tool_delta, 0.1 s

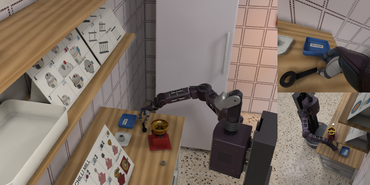R -3 1246 1646, -22 94 -27, -76 1 65, 18, tips 13 22 104, 21 53 105, 5 52 105, -9 36 47, -18 35 43. Base. Camera 1281, -1 53 85, 100 3 0

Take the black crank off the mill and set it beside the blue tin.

R499501505500500500485t502517495i498491497m500493497r500500500l500500500 B500500500
